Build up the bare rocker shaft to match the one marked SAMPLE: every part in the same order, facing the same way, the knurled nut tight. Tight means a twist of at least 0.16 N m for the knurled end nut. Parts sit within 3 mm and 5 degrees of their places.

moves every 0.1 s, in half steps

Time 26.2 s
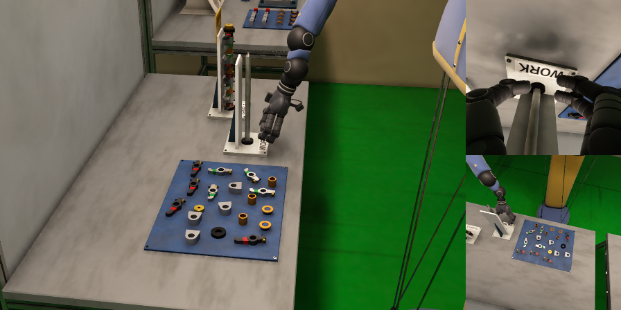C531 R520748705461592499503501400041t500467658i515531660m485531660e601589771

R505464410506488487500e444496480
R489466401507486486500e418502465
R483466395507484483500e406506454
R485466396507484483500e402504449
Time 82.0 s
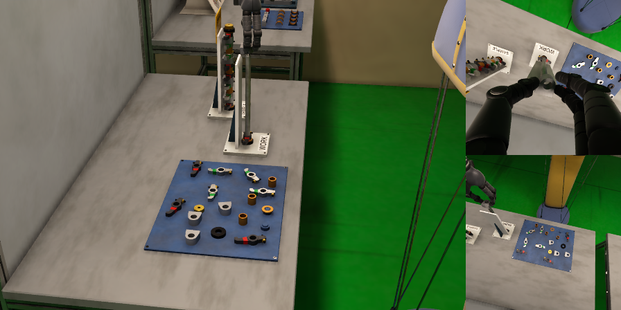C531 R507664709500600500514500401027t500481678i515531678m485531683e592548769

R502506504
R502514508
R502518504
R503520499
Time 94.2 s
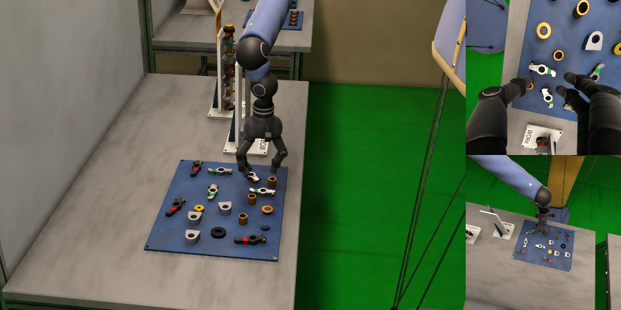C531 R516734630500600500400500492055t500466680i515548678m485537681e544606726

R504530501500496500500t500481497i500508499m500518498
R504532501500496500500
R504524498
R502514497t500497500i500502500m500503500
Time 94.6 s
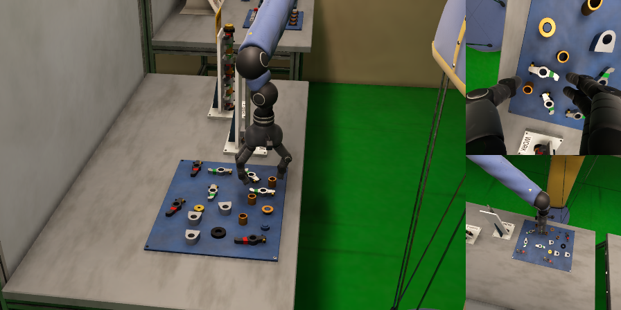C531 R516742631501600500401501489083t500447677i515553678m485552678e545610724

hold
hold
hold
R500504493500506500500
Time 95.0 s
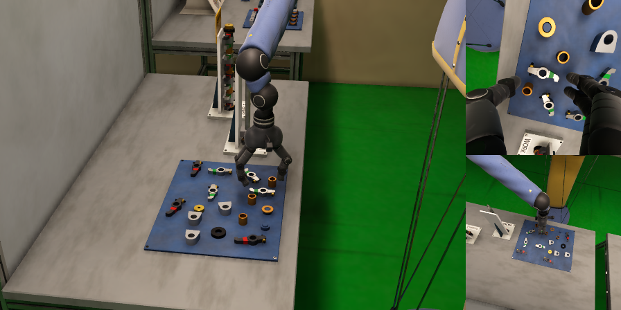C531 R516742630500600500401500489085t500445677i515553678m485553678e545610724

R500512486500514500500
R502522482500518500500
R502526482502516501500
R502526487502510501500e497516486
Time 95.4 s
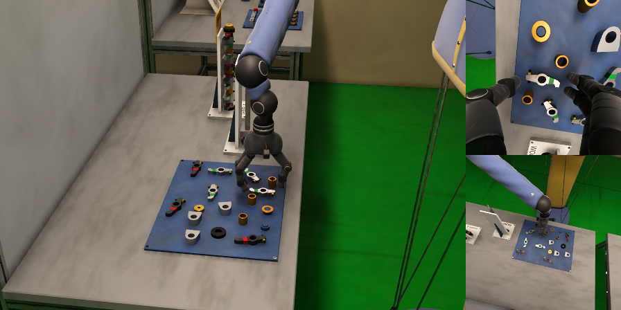C531 R516747628500600500400500500085t500445677i515553678m485553678e545614721

R503524492e500512493
R503518499e503508499
R503510499
R501500498499500502500
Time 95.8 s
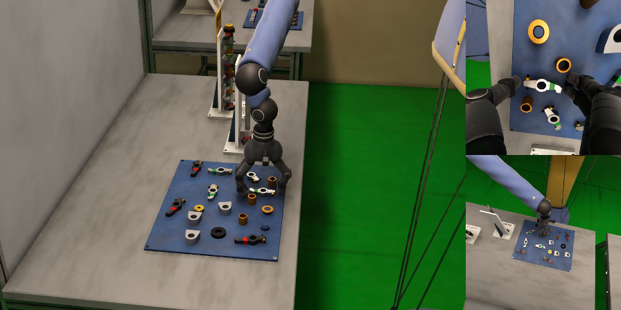C531 R516752627500600500400500502085t500445677i515553678m485553678e544616719

R501498498
hold
hold
Rt500515500m500489500
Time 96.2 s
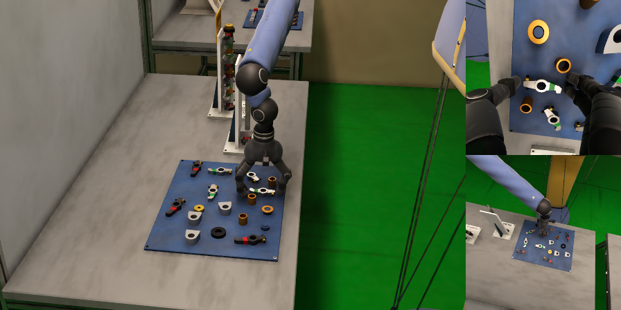C531 R516752627500600500400500502085t500446677i515553678m485553678e545616720

Rt500510502m500494502
Rt500509502m500495502
Rt500506503m500495502
Rt500507502m500495502
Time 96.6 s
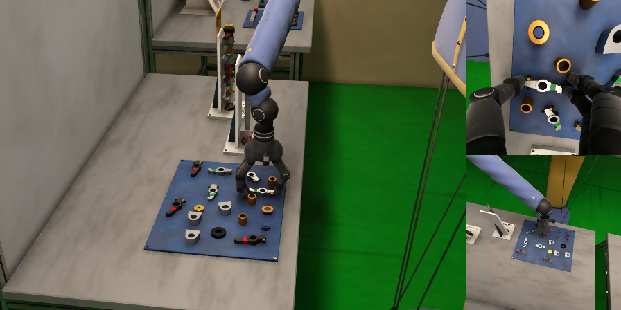C531 R516751627500600500400500502075t500454680i515553678m485549680e545616720

Rt500509502m500494502
Rt500511500m500493501
Rt500510500m500491501
Rt500508500m500490500
hold
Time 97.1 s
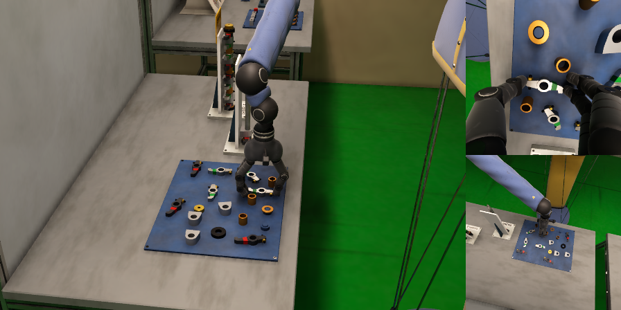C531 R516751627500600500400500502073t500456681i515553678m485551682e545616720

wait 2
R501492498
R501480498
R503464499
R503450502500496500500
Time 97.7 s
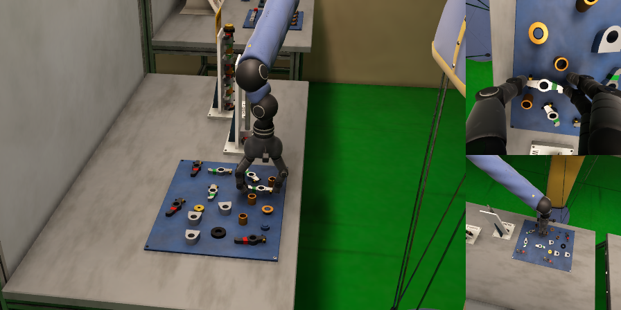C531 R516747627500600500400500502073t500457682i515553678m485551682e545614721

R502432511500488500500
R499418523501480498500e501444532
R496410538501470498500e506432542
R494406549500460500500e516430549
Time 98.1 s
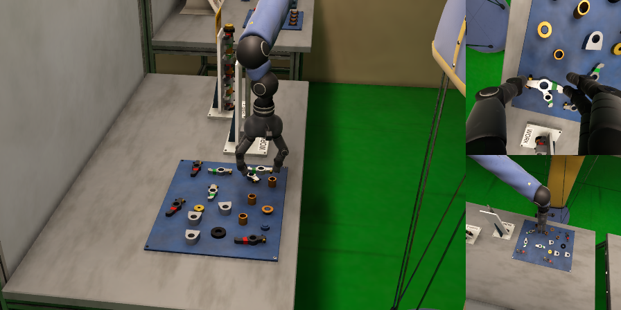C531 R516731632500600500401500487073t500457682i515553678m485551682e546603728

R495404554501456498500e522430553
R497404555501456498500e525430550
R496404553501456498500e529432550
R496404553501458498500e531436544
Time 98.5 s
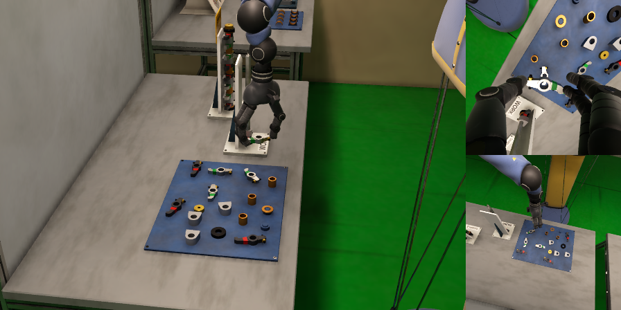C531 R515711645500600499411499455073t500457682i515553678m485551682e551588740

R496406553501458498500e535438545
R495406554503456499500e538440544
R496404553503456499500e541442544
R495404554501456498500e543444540
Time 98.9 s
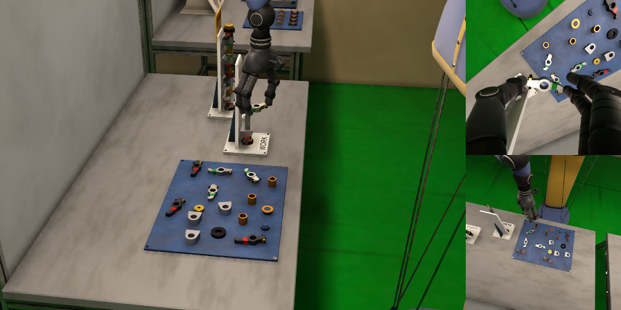C531 R514693656499600500428499431073t500457682i515553678m485551682e560574750

R495406554501458498500e547446541
R495406559501458498500
R495416566501458498500
R492424574503460499500
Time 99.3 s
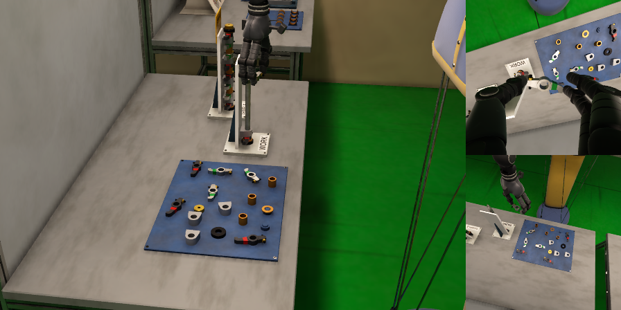C531 R512671670500600499457499410073t500457682i515553678m485551682e571564758

R493436587503464499500
R493452594501468498500e565476536
R491468597501474498500e563466535
R492480595503480499500e556470528
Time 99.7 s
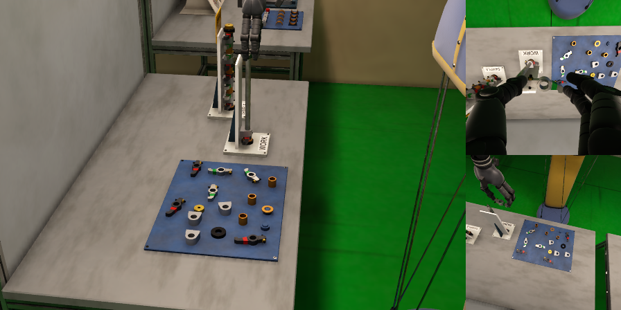C531 R510661691500600499481499402073t500457682i515553678m485551682e585557766

R493494591502482501500e552472523
R495506580502484501500e539470514
R496516553502490501500e522474507
R500524519e501482498
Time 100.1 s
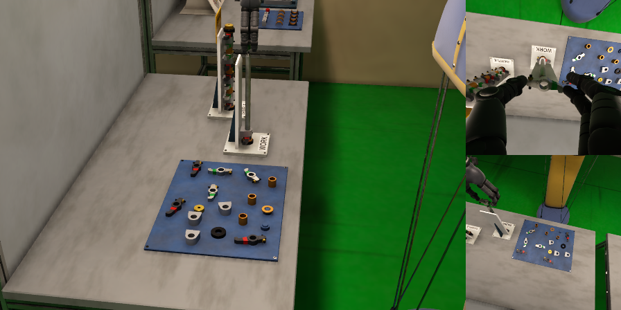C531 R508663708500600499492499400073t500457682i515553678m485551682e593551770

R502520501e495492497
R502508497
R505502496
hold
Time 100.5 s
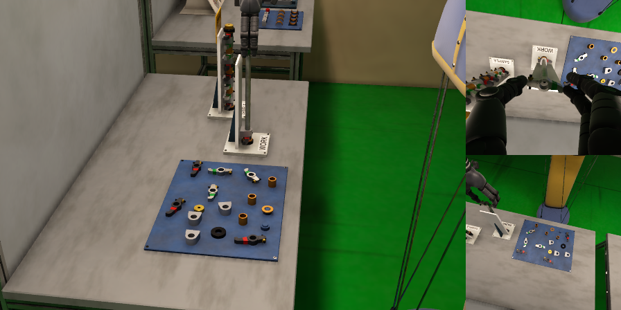C531 R508666709500600500492500400073t500457682i515553678m485551682e593550770

hold
hold
hold
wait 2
R501496496
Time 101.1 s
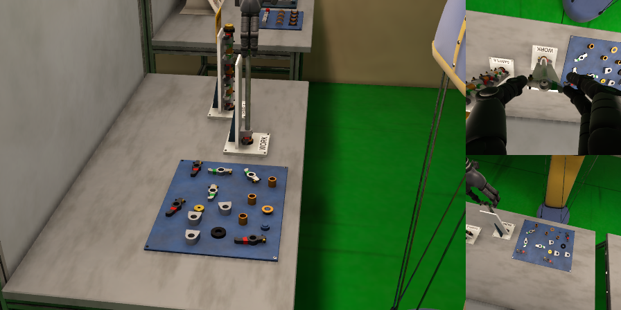C531 R508666709500600500492500400073t500457682i515553678m485551682e593550770

hold
hold
hold
R504504498
R506514499
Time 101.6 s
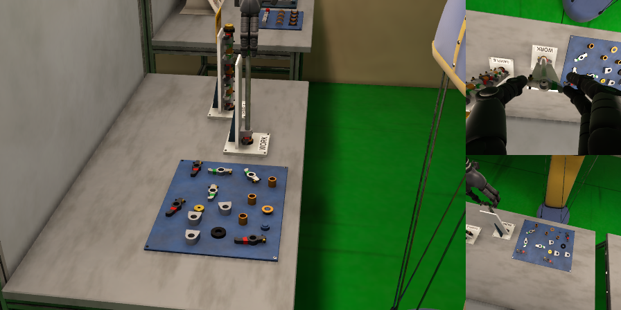C531 R508667709500600500492500400073t500457682i515553678m485551682e592550769

R504518498
R502516497
R502514497
R504512498
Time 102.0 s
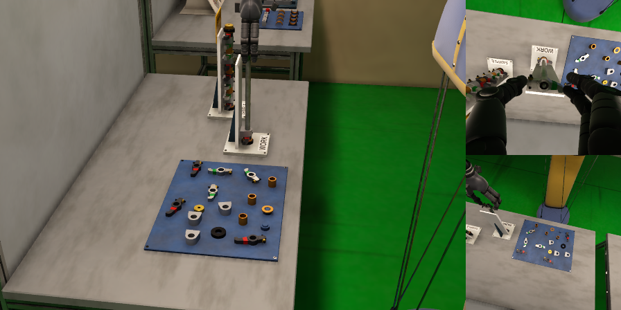C531 R508671709500600500492500400073t500457682i515553678m485551682e592552769

R501510498
R501508498
hold
hold
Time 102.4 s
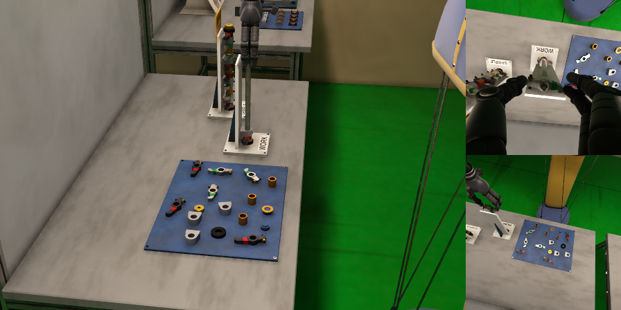C531 R508674709500600500492500400073t500457682i515553678m485551682e591553769

hold
R504514498501500506500
R505532496502500511500
R507544497506500521500e527522513
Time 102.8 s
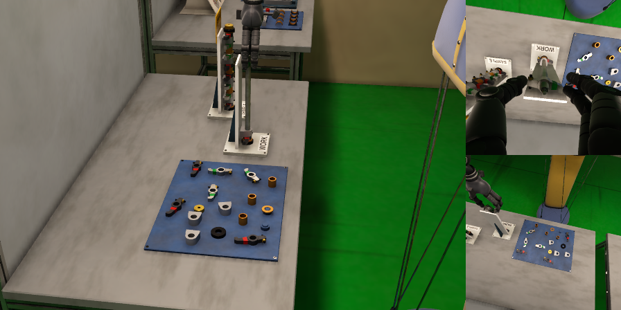C531 R509678709496600501492500400073t500457682i515553678m485552682e593555770

R508548496507500529500e543526519
R511552495507500533500e546534521
R511552495507500533500
R509556497507500533500t500502500
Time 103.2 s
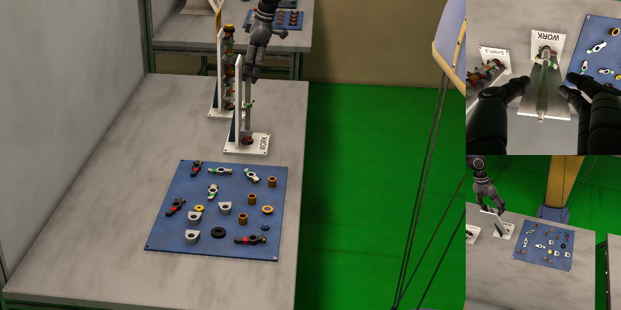C531 R509689709475597506491504400062t500463681i515553678m485542682e600560773

R509562497507500529500
R507538497502500518500
R505512496500498507500
hold
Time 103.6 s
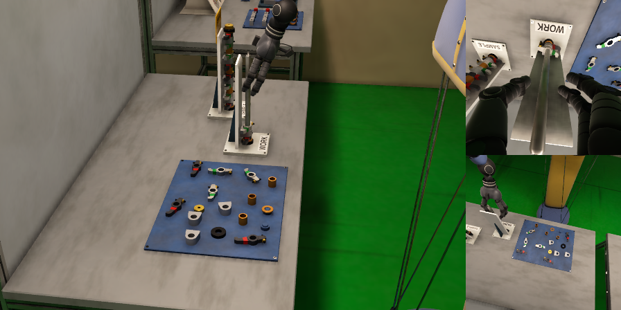C531 R509698709462592509491506401061t500464681i515553678m485541682e604565775

R502496497
Rt500501498i500489501m500492497
R515504496t500494495i500488500m500499496
R532516495t500485496i500498500m500509497e527522506
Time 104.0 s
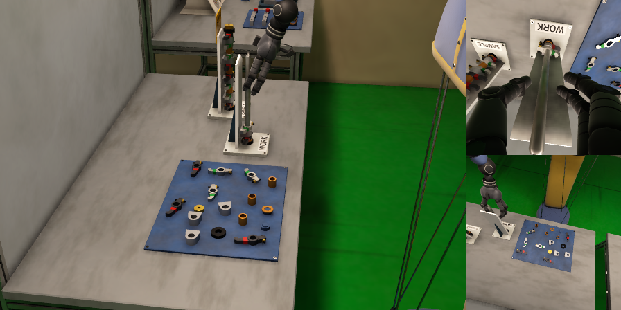C531 R511699708462592509491506401055t500464679i515546678m485536680e605566775

R549532492t500482498i500507500m500517499e532528509
R559550487t500487499i500509500e526528505
R545566479497502501500e501526498
R520582477496504499500
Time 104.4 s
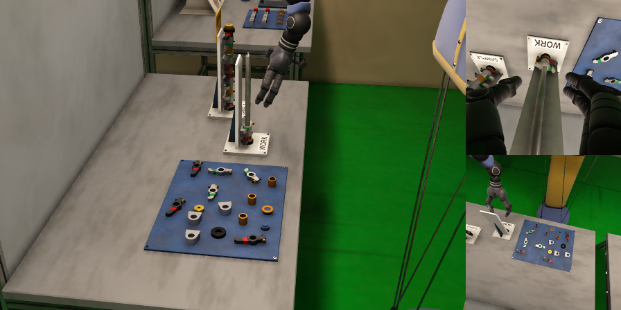C531 R520708706463592509491506401082t500447677i515551678m485552679e608571776

R500590478493506500500t500499500
R494590479493506500500
R493584481494504501500
R491572484494502501500e463534480
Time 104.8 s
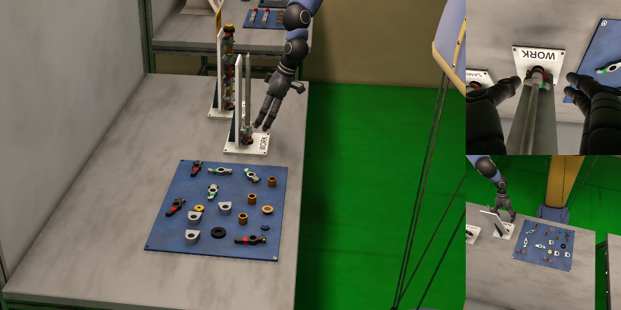C531 R520730702463593507486502401085t500446677i515553678m485553678e598580771

R487554491e471528483
R482536498e489530491
R486518500e502526497
R490506501e499512497
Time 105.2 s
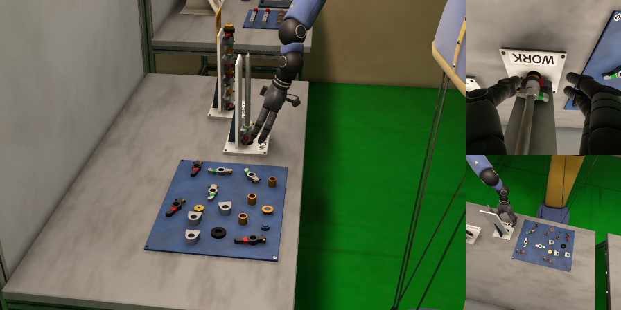C531 R516740701463593505486500401085t500446677i515553678m485553678e594586769

R490498501e497502498
R491496499e498502499
R494496498
hold
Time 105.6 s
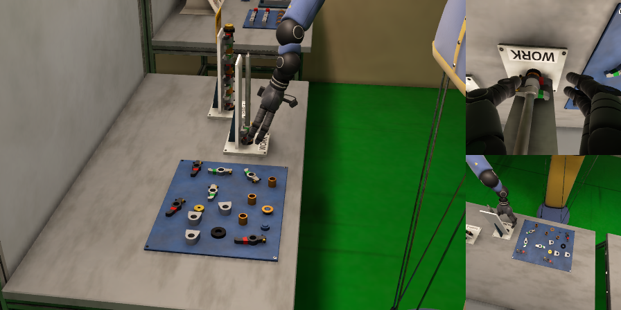C531 R514740701463593505486500401085t500446677i515553678m485553678e593587768

R498496499
hold
hold
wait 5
R502496501
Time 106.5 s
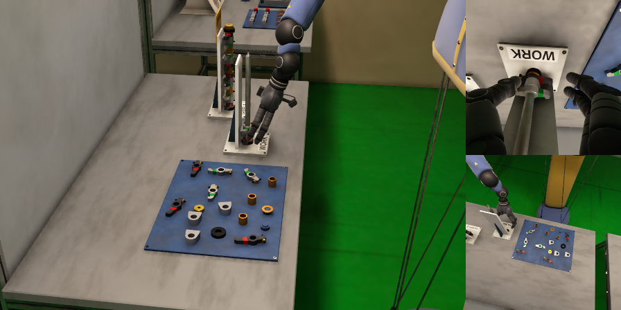C531 R514740701463593505486500401085t500446677i515553678m485553678e593587768

hold
hold
R515492496t500502500i500498500m500499500
R528484490t500510500i500490500m500490500
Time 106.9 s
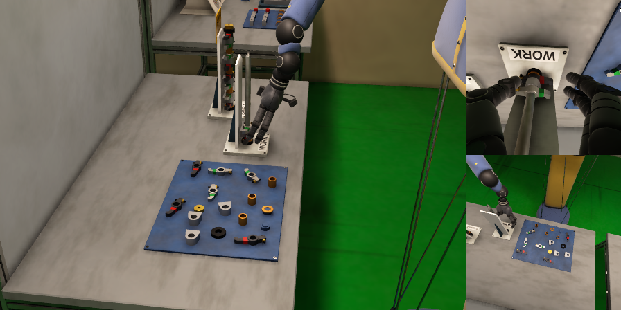C531 R515740701463593505486500401084t500446677i515552678m485553678e594586769

R538478472499500497500t500512500i500488500m500488500
R536478452500498493500t500512500i500488500m500488500
R515484423501496488500t500512500i500488500m500488500e441504473
R493490402501496484500t500512500i500488500m500487500
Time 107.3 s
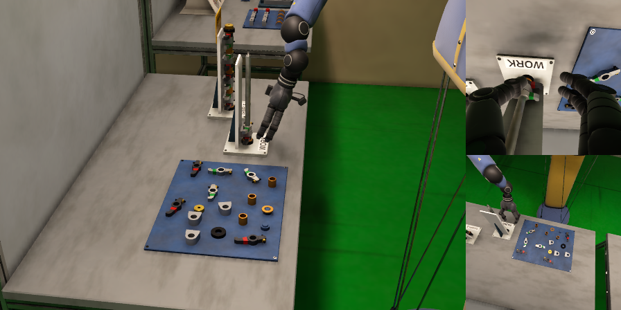C531 R521736691467594504488500401057t500460677i515539678m485540679e590586767

R480492393500494481500t500501500i500499500m500498500
R481494391500494481500t500505499i500496499m500496499e393516434
R481494394499496483500t500504500i500496500m500495500e394512428
R481494394500496486500t500504499i500497499m500496499e399514421
